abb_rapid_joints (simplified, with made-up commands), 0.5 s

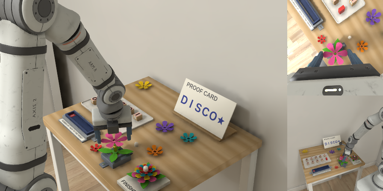R joints -16 10 138 32 21 -67, 423 149 87, 18 25 -95, 81 -59 0, 81. Torso joints 414. Base. Camera -172 -665 810, 58 65 -50, 73 -68 -4
MoveAbsJ [-16.1,9.8,137.9,32.3,20.7,-67.0], v10, fine, tool0;
g_MoveTo 80.6;
Set_torso [413.6];
Set_base [0.0,0.0,0.0];

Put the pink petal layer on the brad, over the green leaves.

MoveAbsJ [-15.8,13.5,138.5,39.8,17.7,-75.2], v60, fine, tool0;
g_MoveTo 80.5;
